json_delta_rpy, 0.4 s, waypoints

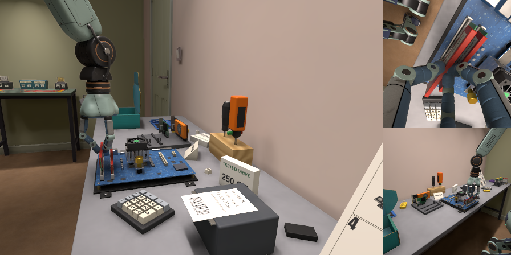R 269 122 82, 1 -4 -100, 100 1 1, 1, tips 0 -11 145, 4 5 145, -6 5 144. Base. Camera 293 -525 303, 33 91 -25, 94 -33 4

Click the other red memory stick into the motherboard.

{"arm": {"position": {"x": -1.9, "y": 0.7, "z": -4.0}, "grip": 0.24, "thumb": {"thumb_x": 0.0, "thumb_y": 27.9, "thumb_z": -19.0}, "index": {"index_x": -30.7, "index_y": -21.3, "index_z": -32.2}, "middle": {"middle_x": 29.8, "middle_y": -19.1, "middle_z": -29.8}}, "base": {"forward": -0.4, "left": -0.4, "turn_left": 0.0}}
